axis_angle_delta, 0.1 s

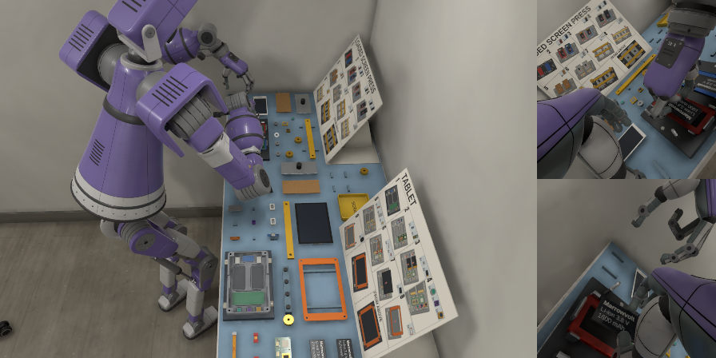R 430 21 41, 19 -7 -98, 71 70 9, 19, tips 17 24 106, 17 70 108, 6 45 63, -10 43 56. L 481 130 121, 0 1 -100, -50 86 1, 64, tips 15 -7 125, 24 -86 125, 7 -86 125, -10 -40 66. Base. Camera -406 -934 1112, 48 48 -74, 71 -70 0

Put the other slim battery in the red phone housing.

right position: -0.1 -0.1 -1.2; rotation: 0.74 0.62 0.25 5.2; gripper: 0.3; thumb: 0.0 0.4 -0.2; index: 0.1 -0.5 -0.2; middle: 0.0 0.0 0.0; ring: 0.0 0.0 0.0
left position: 0.0 0.0 0.0; gripper: 6.4; thumb: 0.0 0.0 0.0; index: 0.0 0.1 0.0; middle: 0.0 0.0 0.0; ring: 0.0 -0.1 0.0
base: 0.0 0.0 0.0
